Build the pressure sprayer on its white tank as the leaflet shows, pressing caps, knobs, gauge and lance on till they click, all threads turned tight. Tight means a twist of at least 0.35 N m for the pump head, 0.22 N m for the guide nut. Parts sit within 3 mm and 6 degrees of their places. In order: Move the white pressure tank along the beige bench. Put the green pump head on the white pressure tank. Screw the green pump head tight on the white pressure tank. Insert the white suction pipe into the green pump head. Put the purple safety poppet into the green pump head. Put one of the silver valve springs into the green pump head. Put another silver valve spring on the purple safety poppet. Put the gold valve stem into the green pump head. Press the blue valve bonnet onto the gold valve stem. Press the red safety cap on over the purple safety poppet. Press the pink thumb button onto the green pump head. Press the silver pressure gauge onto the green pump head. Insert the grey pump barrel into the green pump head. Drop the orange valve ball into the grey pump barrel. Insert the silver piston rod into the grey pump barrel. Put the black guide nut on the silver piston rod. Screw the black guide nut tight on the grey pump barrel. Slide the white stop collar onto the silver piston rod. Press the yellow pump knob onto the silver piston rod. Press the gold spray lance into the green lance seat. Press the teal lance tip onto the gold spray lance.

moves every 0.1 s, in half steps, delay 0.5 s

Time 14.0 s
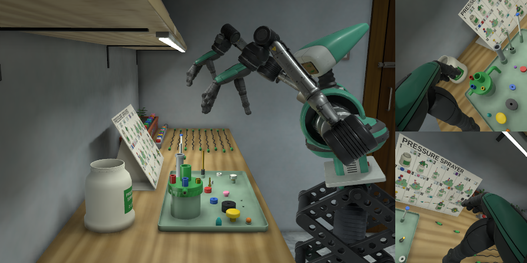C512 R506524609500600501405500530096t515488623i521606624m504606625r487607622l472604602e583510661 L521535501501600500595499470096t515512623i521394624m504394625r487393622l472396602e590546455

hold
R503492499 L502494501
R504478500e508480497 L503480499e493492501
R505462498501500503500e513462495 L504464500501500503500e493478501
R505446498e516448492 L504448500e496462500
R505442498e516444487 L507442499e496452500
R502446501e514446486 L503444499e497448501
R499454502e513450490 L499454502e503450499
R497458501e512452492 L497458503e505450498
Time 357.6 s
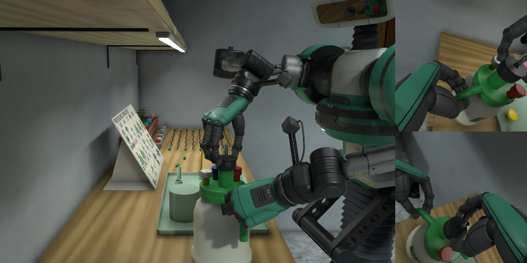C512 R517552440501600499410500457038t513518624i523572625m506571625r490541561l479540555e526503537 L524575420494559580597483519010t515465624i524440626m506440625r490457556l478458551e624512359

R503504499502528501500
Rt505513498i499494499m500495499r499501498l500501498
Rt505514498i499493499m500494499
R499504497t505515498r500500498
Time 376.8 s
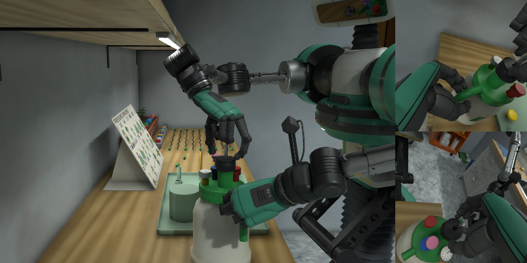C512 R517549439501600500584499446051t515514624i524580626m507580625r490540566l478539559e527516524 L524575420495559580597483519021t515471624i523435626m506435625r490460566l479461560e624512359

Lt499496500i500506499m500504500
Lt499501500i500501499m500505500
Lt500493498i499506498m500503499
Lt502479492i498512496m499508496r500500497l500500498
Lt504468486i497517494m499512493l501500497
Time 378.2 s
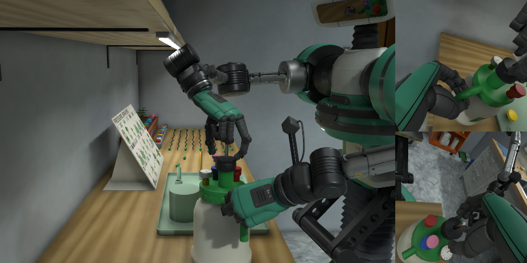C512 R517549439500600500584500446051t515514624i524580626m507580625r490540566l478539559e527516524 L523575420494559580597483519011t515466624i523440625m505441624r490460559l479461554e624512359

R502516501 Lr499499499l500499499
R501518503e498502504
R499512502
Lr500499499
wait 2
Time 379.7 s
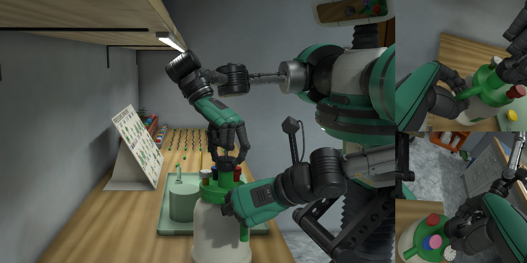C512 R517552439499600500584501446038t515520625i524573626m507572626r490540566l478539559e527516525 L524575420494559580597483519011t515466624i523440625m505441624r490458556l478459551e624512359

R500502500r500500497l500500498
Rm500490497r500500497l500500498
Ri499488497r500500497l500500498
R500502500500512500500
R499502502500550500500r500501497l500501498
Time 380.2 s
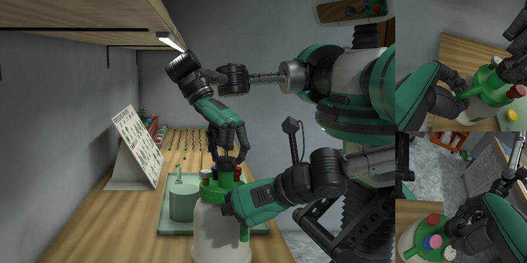C512 R517553439499600500584501446037t515522624i524573626m506573625r490540562l479540556e527516525 L524575420494559580597483519011t515466624i523440625m505441624r490458556l478459551e624512359

R499502502502586501500
R498502504500604500500
R499502502499608502500i499490498m499491498r500501499l500501499
R499502502499608502500
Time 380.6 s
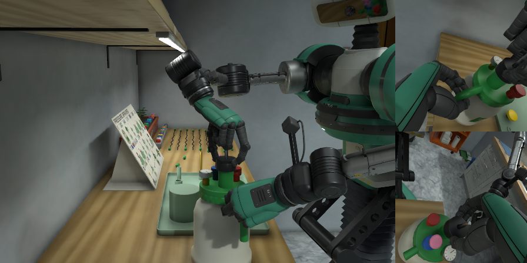C512 R517553439499600500584501445036t515521624i524573626m507573625r490540559l479540554e527516525 L524575420494559580597483519011t515466624i523440625m505441624r490458556l478459551e624512359

R500502500500608500500
R500502500498608499500t503518496r499501499l500500499
R500502500499608502500
R500500500499608502500
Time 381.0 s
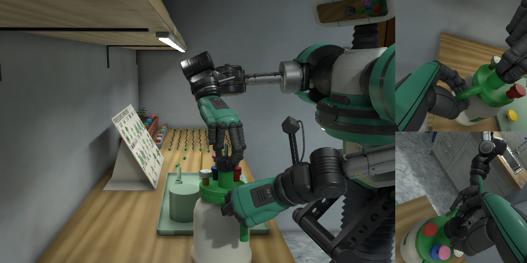C512 R517553439499600501541501409036t514521624i524572625m507573625r490541557l478541552e525517538 L523575420494559580597483519011t515466624i523440625m505441624r490458556l478459551e624512359

R500500500499608502500
R500502500499608502500
R500502500501608503500
R501502498502608501500
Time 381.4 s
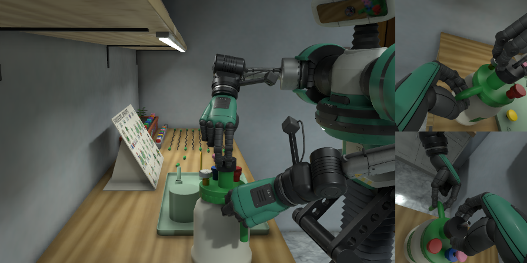C512 R517553439500600501459501409036t515521624i525572626m506573625r490542556l478542551e525509547 L524575420494559580597483519011t515466624i523440625m505441624r490458556l478459551e624512359

R501500498502608501500
R500502500502608501500
R500502500502596501500
R502502501502558501500
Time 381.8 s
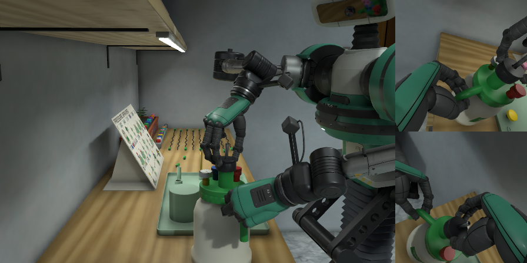C512 R517553439500600500408500461036t515521624i525572625m506572625r490542556l478542551e526505535 L524575420494559580597483519011t515466624i523440625m505441624r490458556l478459551e624512359

hold
hold
hold
Rt504517496i498491498m500492497r500501500
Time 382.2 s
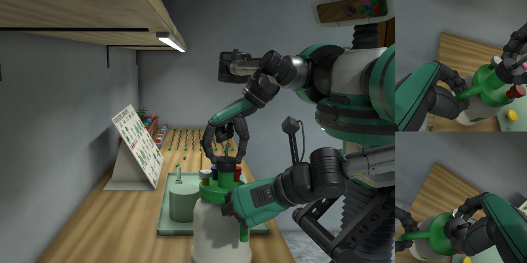C512 R517553439500600499405500531036t514521624i524571625m506572625r490542556l478542551e529507517 L523575420494559580597483519011t515466624i523440625m505441624r490458556l478459551e624512359

Rt502508499i499496499m500497499
Rt499500500i501500500m500501500r500499500
Rt500499500i501501500r500499500
Rt500499500i500502500m500502500
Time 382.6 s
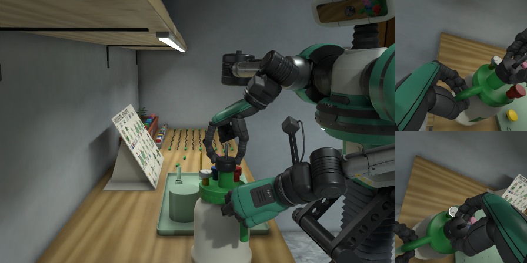C512 R517553439499600500408499540036t514521624i525572625m506572625r490542556l478542551e530508515 L523575420494559580597483519011t515466624i523440625m505441624r490458556l478459551e624512359

Rt500498500i500502500m500502500
Rt500497500i500504500m500504500
Rt501494500i499506500m500505500r500499504l501499504
R500498500t501496500l500499503
Rt501499500i499502500r500499507l501498505
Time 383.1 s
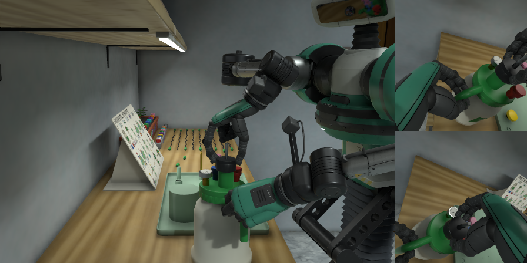C512 R517553439499600500408499540040t514518624i525573626m506574625r490542556l478542551e530508515 L524575420494559580597483519011t515466624i523440625m505441624r490458556l478459551e624512359

Rl500499502e501490498
R503488499500492500500r500500504l500500502e500476506
R501474498501480498500r500500502l500500502e498462514
R501474498501448498500r500500502e494440541
R500486500501416498500l501500502e486450570
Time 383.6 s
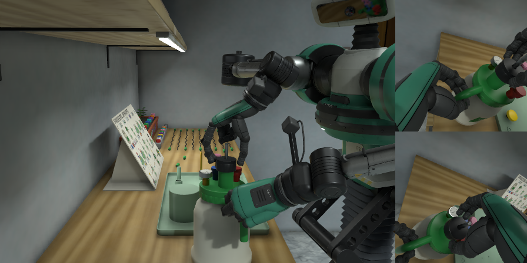C512 R517553439499600500408499540051t514513624i524579626m506579625r490541560l478541554e530508515 L523575420494559580597483519011t515466624i523440625m505441624r490458556l478459551e624512359

R501496503499394497500e478490595
R500500504499388497500l501500501
R498500504498386499500l500500501
R499502502498386499500e491528591
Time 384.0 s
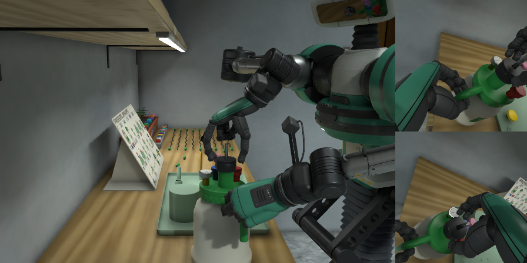C512 R517550439500600500405500531050t515514624i524579626m506580625r490540565l478540557e530500518 L523575420494559580597483519011t515466624i523440625m505441624r490458556l478459551e624512359

R500500500496388498500l500499501
R500500500496390498500
R500498500496392498500
R499500502497392497500
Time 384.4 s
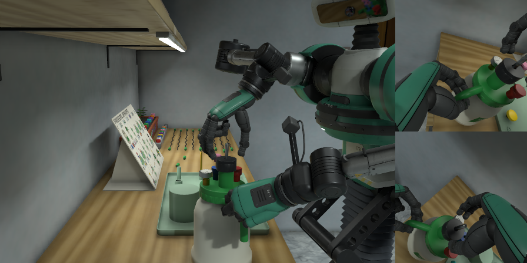C512 R517549439501600502408501460050t515514624i524579626m506580625r490540566l479540559e526501536 L523575420494559580597483519011t515466624i523440625m505441624r490458556l478459551e624512359

R498500499499390497500
R498500499499388497500
R501500498496386498500e501520429
R502500501496386498500
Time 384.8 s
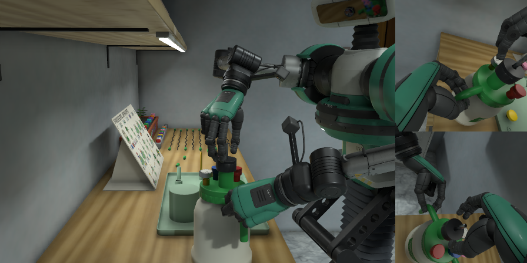C512 R517549439500600502462501407050t515514624i524579626m506580625r490540566l478539560e525508547 L523575420494559580597483519011t515466624i523440625m505441624r490458556l478459551e624512359

R502504501498404499500
R503518499498434499500
R500522500500464500500
Lt503472488i497517494m501512495r500499499
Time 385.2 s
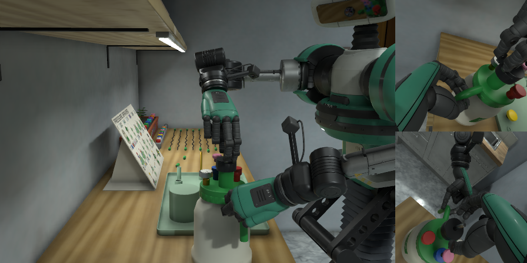C512 R517549439500600502537501407050t515514624i524579626m506580625r490540566l478539560e525515538 L523575420494559580597483519011t515466624i523440625m505441624r490458556l478459551e624512359

Lt502478492i498513495m501509496l500499499
hold
R500500500500500500500 Lm499508496
Lt503475489i498515494m499510495
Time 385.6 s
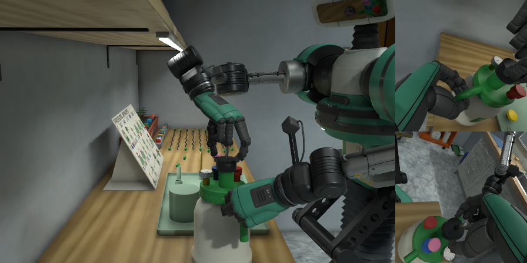C512 R517552439500600500582500443050t515514624i524579626m506580625r490540566l478539560e527517525 L523575420494559580597483519011t515466624i523440625m505441624r490458556l478459551e624512359

Lt503472488i498517494m499511495
Rt500503500i500497500m500497500 Lt504469486i497518493m499513494
Rt500509500i500491500m500491500
Rt500512500i500488500m500488500 Lm499513493
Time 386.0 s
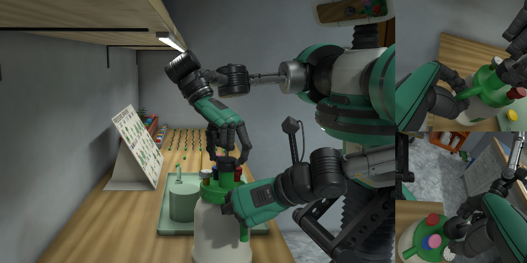C512 R517552439500600501584500445050t515514624i524579626m506580625r490540566l478539560e527517525 L523575420494559580597483519011t515466624i523440625m507441625r490457555l478458550e624512359

Rt500511500i500489500m500489500
Rt501502499i500498499m500500499
R499502502t501509498i499496498m500498498r500500498l501501498
Rt502516496i499493498m500495497r500500497
Rt501516496i499491498r500500497l501500497
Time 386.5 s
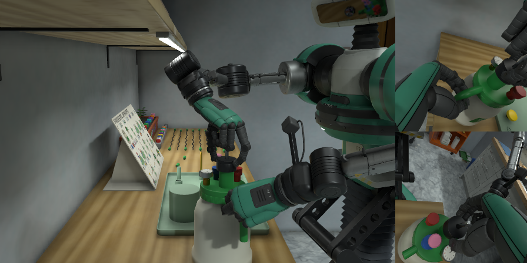C512 R517553439500600501584500445039t515519625i524574626m506574626r490540566l478539560e527517525 L523575420494559580597483519010t514466624i522440626m506440625r490457555l478458550e624512359

Rt502517496i499489498m500492498r500500497l501500497
R502502501r500500497
Rr500500497l500500498
Rr500500497l500500498
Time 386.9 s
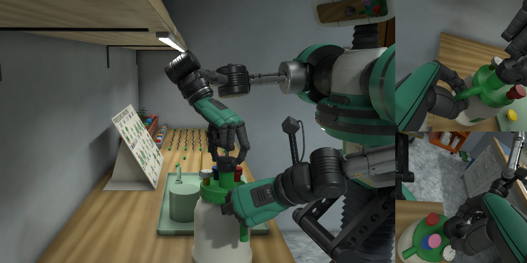C512 R517553439500600501584500445036t515521624i524573625m506571625r490540564l479540558e527517525 L523575420494559580597483519010t514466624i521441626m506441624r490457555l478458550e624512359

R499502502502506501500
R499502502501542503500r500501497l500501498
R499502502501580503500
R501502503501602503500
R501502503502608501500r500501499l500501499
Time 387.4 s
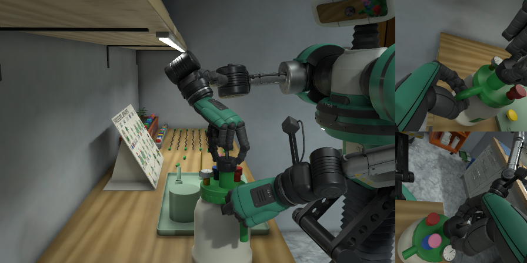C512 R517553439501600500584500445035t515521624i524572625m506571625r490540560l479539555e527517525 L524575420494559580597483519010t514466624i521441626m506441624r490457555l478458550e624512359

R502504501502608501500
R502504501499608502500
R502502501499608502500t503517496r499501499l500501499
R503502499501608503500
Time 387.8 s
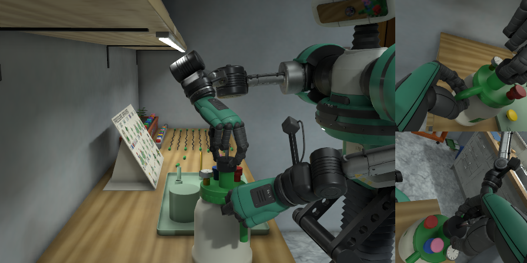C512 R517553439500600501560501420035t514522624i524572625m506571625r490541557l479540552e525518537 L523575420494559580597483519010t514466624i521441626m506441624r490457555l478458550e624512359

R503502499502608501500
R503500497501608503500
R502500496501610503500
R502502496502610501500
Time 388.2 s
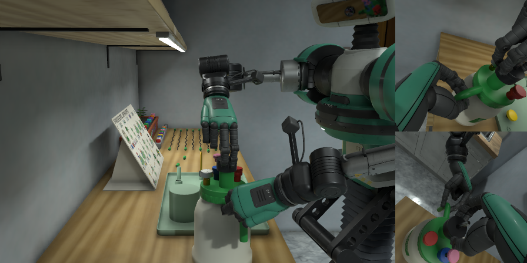C512 R517553439500600501489501401035t514521624i524572625m506570625r490542556l478541551e525512548 L523575420494559580597483519010t514466624i521440626m506441624r490457555l478458550e624512359

R501502498502608501500t505518496i498491498m500494498r500501500
R501502498504608502500
R501502498504608502500
R502500496502602501500
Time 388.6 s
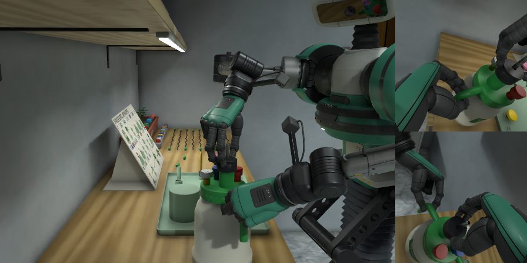C512 R517553439501600501432501427035t514521624i524571625m506570625r490542556l478542551e525507544 L523575420494559580597483519010t514466624i521441626m506441624r490457555l478458550e624512359

R502500496502566501500
R501500498502528501500
hold
hold
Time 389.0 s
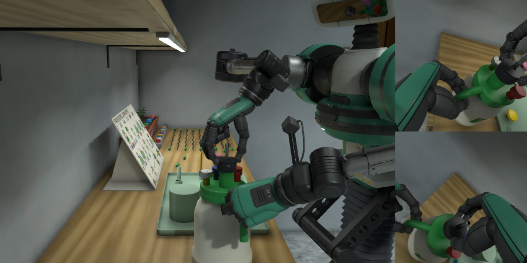C512 R517553439501600500400501493035t514520624i524571625m506570625r490543556l478542551e527506527 L523575420494559580597483519010t514465624i521440626m506441624r490457555l478458550e624512359

hold
hold
R502500496t503510498i499495499m500497499
Rt500501500i500500501m500499500
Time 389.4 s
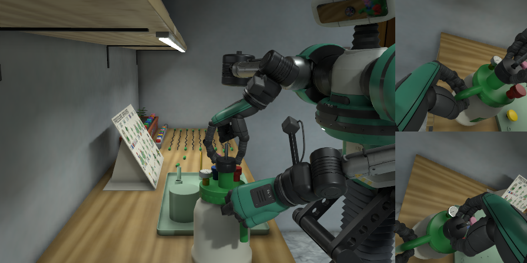C512 R517553439500600501408500540035t514521624i524571625m506570625r490543556l478542551e530508514 L523575420494559580597483519010t514466624i521440626m506441624r490457555l478458550e624512359

Rt500499500i500501500m500501500
Rt500498500i500501500m500502500
Rt501498500i500502500m500502500
Rt501498500i500503500m500502500
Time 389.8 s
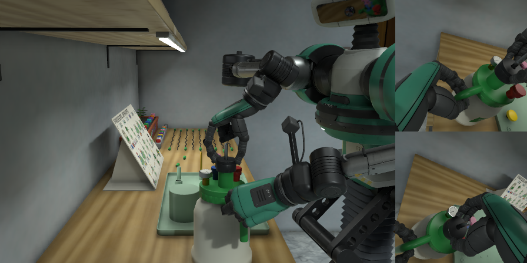C512 R517553439500600501408500540035t514520624i524571625m506570625r490543556l478542551e530508514 L523575420494559580597483519010t514466624i521440626m506441624r490457555l478458550e624512359

Rt501495500i500506500m500507500r500498504l501498503
Rt501497500m501508500r500499503l500499503
Rm501505500r500498506l501497504
Rm501501500r500499505l501499505
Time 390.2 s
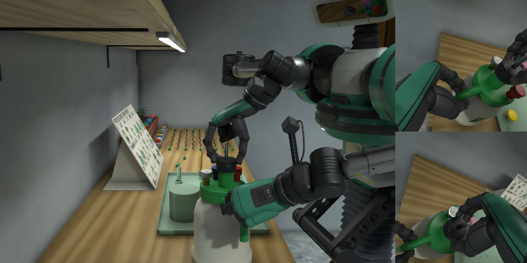C512 R517553439500600501409500540040t513518624i524573625m506573625r490543556l478542551e530508514 L524575420494559580597483519010t514466624i521440626m506441624r490457555l478458550e624512359

R500494500500494500500m500499500r500500504l500500503e499480508
R500480500497482501500r500500502l500500503e496460520
R500476500497456501500r500500502e493442538
R500484500498422499500e486448572
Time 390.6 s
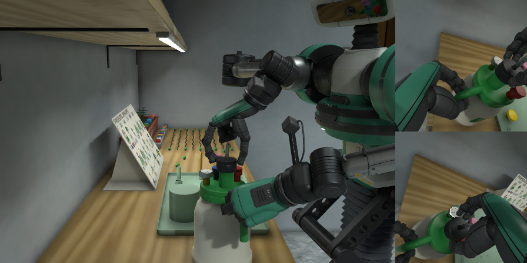C512 R517553439500600501409500540049t514514624i524578626m506579625r490542559l478541553e530508514 L524575420494559580597483519010t514466624i521440626m506441624r490457555l478458550e624512359

R501496503498398499500r500500502l501500501e479482593
R501500503498388499500
R499500502498386499500
R500500500498386499500
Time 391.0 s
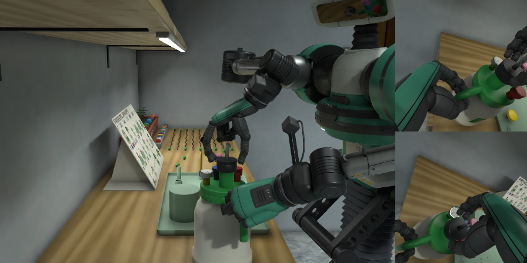C512 R517551439500600500405500532050t515514624i524579626m506580625r490541564l478539558e530501517 L523575420494559580597483519010t514466624i521441626m506441624r490457555l478458550e624512359

R500500500498388499500
R500500500498390499500
R497500501498392499500
R497498501496394498500
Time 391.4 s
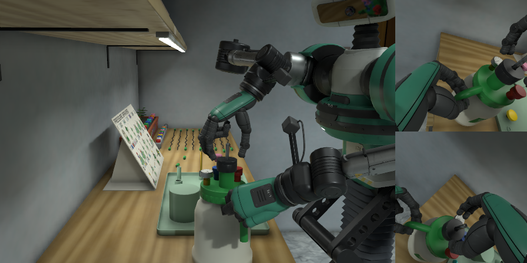C512 R518550439500600500404500473050t515514624i524579626m506580625r490541566l479539559e527499531 L524575420494559580597483519010t514466624i521440626m506441624r490457555l478458550e624512359

R498500499496396498500
R500500500498392499500e498536458
R500500500498388499500
R500498500498386499500e503508415
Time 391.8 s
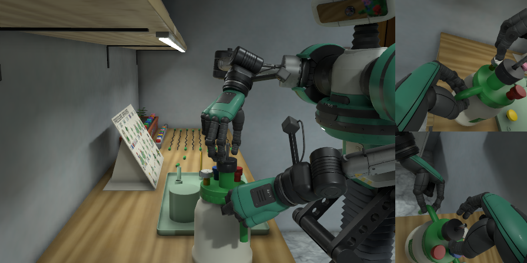C512 R518550439500600501450501413050t515514624i524579626m506580625r490541566l479539559e525506546 L524575420494559580597483519010t514466624i521441626m506441624r490457555l478458550e624512359

R501502498498396499500
R501514498498424499500
R502522501498454499500
R501516503
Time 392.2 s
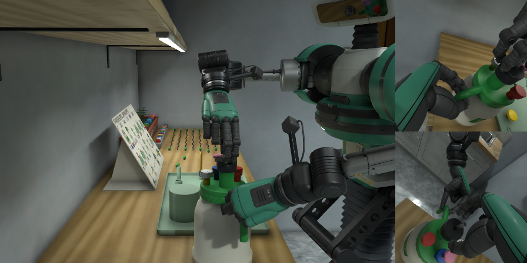C512 R517550439500600500531500405050t515514624i524579626m506580625r490541566l479539559e525515540 L523575420494559580597483519010t514466624i521441626m506441624r490457555l478458550e624512359

R499506502
hold
Lt505470486i500517493m499514493
Rt500501500i500499500m500499500
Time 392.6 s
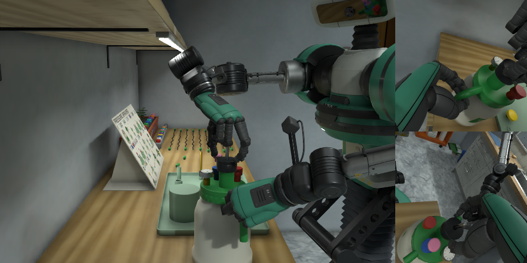C512 R518552438501600500581499441050t515514624i524579626m506580625r490541566l479539559e527517526 L523575420494559580597483519010t514466624i521441626m506441624r490457555l478458550e624512359

Rt500507500i500493500m500493500
Rt500512500i500488500m500488500 Li497516494
Rt500511500i500488500m500488500
Rt501500500i500499500m500500499
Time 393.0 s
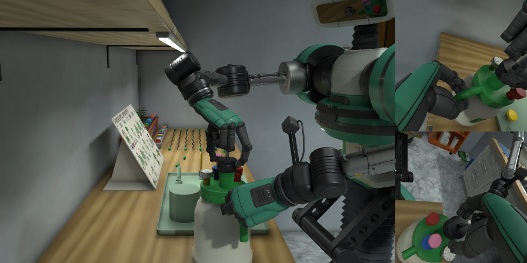C512 R517553439501600499584499445050t515514624i524579626m506580625r490541566l479539559e527517525 L523575420494559580597483519010t514466624i522441626m506441624r490457555l478458550e624512359

Rt501507498i499496498m500500498r500500499l500500499
Rt501514497i499493498m500497498r500500497l500500497
R500502500t501517496i499491498m500494498
Rr500500497l501501497
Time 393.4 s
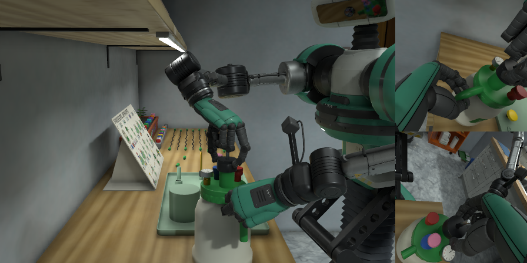C512 R517553439500600499583499445037t515520625i524572626m506571626r490541566l479539559e527517525 L523575420494559580597483519011t515466624i525440626m506441624r490457555l478458550e624512359

R502502501i499489498m500493499r500500497
Rt502514498i499490498m500494499l501501498
Rt502512498i499491498m500496499r500500497l500500498
Rt502514498m500495499l500500498
R499504502502528501500t502516497i498490498r500501497l500500498
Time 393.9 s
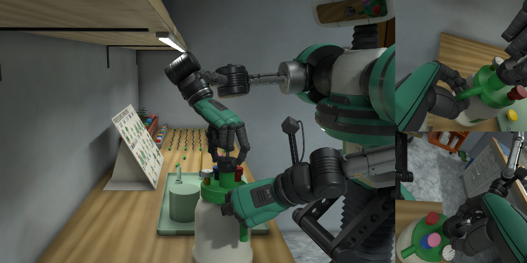C512 R517553439501600499583499445035t515521624i524573626m506570624r490541563l479540556e527517525 L523575420494559580597483519011t515466624i525440626m506441625r490457555l478458550e624512359

R499502502502568501500t502517496m499494498r500501497l500501498
R499502502502598501500 Lt505470486i496516493
R501502503502608501500r500501498l500501499 Lt505473489i496515494m500512494
R502502501500608500500m500495499l500501499 Lt504478491i497512495m500510495
R503502499500608500500 Lt505475489i497514494m499512494
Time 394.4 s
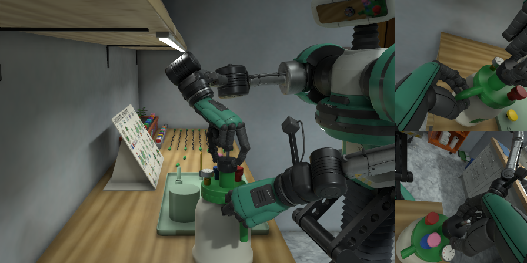C512 R518553439500600499583499444035t515521624i524572625m507570625r490541559l479540553e527517527 L524575420494559580597483519011t515466624i525440626m506441625r490457555l478458550e624512359

R503502499500608500500 Lt505471487i497516493m499513493
R503500499500608500500 Lt505469486i497517493m499514493
R503500499500608500500 Lt506470486
R503502497501608503500
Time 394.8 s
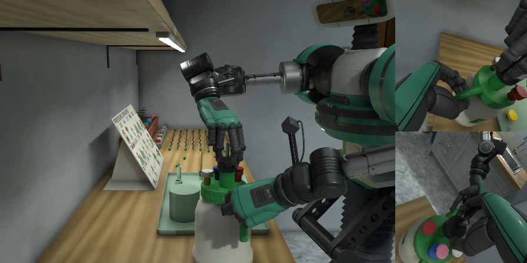C512 R517553439500600501540501408035t515521624i524572625m506569624r490542557l478541551e525517540 L523575420494559580597483519010t515466624i524440626m506441625r490457555l478458550e624512359

R502502496501608503500
R502500496502608501500
R500500496500608500500t506519496r499501500
R502502496502608501500
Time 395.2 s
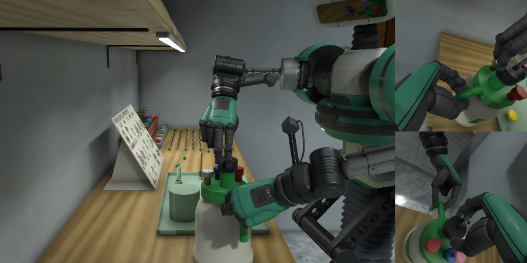C512 R517553439501600500459500409035t513520624i523571625m506569624r490542556l478542551e525508547 L523575420495559580597483519010t515466624i523441625m506441624r490457555l478458550e624512359

R502502496502608501500
R503502497503606499500
R503502497503578499500
R503502497502538501500
